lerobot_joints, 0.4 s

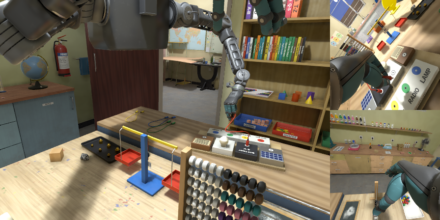R joints 59 46 -36 105 -123 82 -120, 616 -205 565, 10 44 -89, 98 -19 1, 96, tips 15 -12 123, 21 106 124, 4 106 125, -13 107 122. L joints 9 90 -62 106 -41 31 55, 292 398 153, 19 -1 -98, -2 100 -1, 1, tips 14 -35 125, 16 -57 126, 7 -44 63, -10 -42 56. Torso joints 571. Base. Camera 801 -549 539, -69 64 -33, 68 74 2
{"right_j1.pos": 59.3, "right_j2.pos": 45.9, "right_j3.pos": -36.0, "right_j4.pos": 104.8, "right_j5.pos": -122.9, "right_j6.pos": 81.7, "right_j7.pos": -120.2, "right_grip.pos": 100, "right_thumb_x.pos": 14.9, "right_thumb_y.pos": -12.0, "right_thumb_z.pos": 123.1, "right_index_x.pos": 21.1, "right_index_y.pos": 105.6, "right_index_z.pos": 124.2, "right_middle_x.pos": 3.9, "right_middle_y.pos": 106.3, "right_middle_z.pos": 125.3, "right_ring_x.pos": -12.5, "right_ring_y.pos": 106.7, "right_ring_z.pos": 121.6, "left_j1.pos": 8.8, "left_j2.pos": 90.4, "left_j3.pos": -61.6, "left_j4.pos": 106.4, "left_j5.pos": -41.2, "left_j6.pos": 31.0, "left_j7.pos": 55.0, "left_grip.pos": 1, "left_thumb_x.pos": 14.4, "left_thumb_y.pos": -34.8, "left_thumb_z.pos": 124.7, "left_index_x.pos": 15.7, "left_index_y.pos": -57.3, "left_index_z.pos": 125.8, "left_middle_x.pos": 6.8, "left_middle_y.pos": -44.2, "left_middle_z.pos": 63.3, "left_ring_x.pos": -10.1, "left_ring_y.pos": -42.0, "left_ring_z.pos": 55.9, "t1.pos": 570.9, "forward.pos": 0.0, "left.pos": 0.0, "turn_left.pos": 0.0}

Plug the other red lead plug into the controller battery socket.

{"right_j1.pos": 59.3, "right_j2.pos": 45.9, "right_j3.pos": -36.0, "right_j4.pos": 104.8, "right_j5.pos": -122.9, "right_j6.pos": 81.7, "right_j7.pos": -120.3, "right_grip.pos": 100, "right_thumb_x.pos": 14.9, "right_thumb_y.pos": -12.0, "right_thumb_z.pos": 123.1, "right_index_x.pos": 21.1, "right_index_y.pos": 105.6, "right_index_z.pos": 124.3, "right_middle_x.pos": 3.9, "right_middle_y.pos": 106.3, "right_middle_z.pos": 125.3, "right_ring_x.pos": -12.6, "right_ring_y.pos": 106.7, "right_ring_z.pos": 121.6, "left_j1.pos": 10.6, "left_j2.pos": 80.2, "left_j3.pos": -57.2, "left_j4.pos": 85.8, "left_j5.pos": -28.2, "left_j6.pos": 44.4, "left_j7.pos": 19.4, "left_grip.pos": 0, "left_thumb_x.pos": 16.7, "left_thumb_y.pos": -54.9, "left_thumb_z.pos": 117.8, "left_index_x.pos": 18.7, "left_index_y.pos": -38.4, "left_index_z.pos": 118.0, "left_middle_x.pos": 6.7, "left_middle_y.pos": -44.2, "left_middle_z.pos": 63.1, "left_ring_x.pos": -10.0, "left_ring_y.pos": -42.0, "left_ring_z.pos": 55.8, "t1.pos": 570.8, "forward.pos": 0.1, "left.pos": 0.0, "turn_left.pos": 0.0}
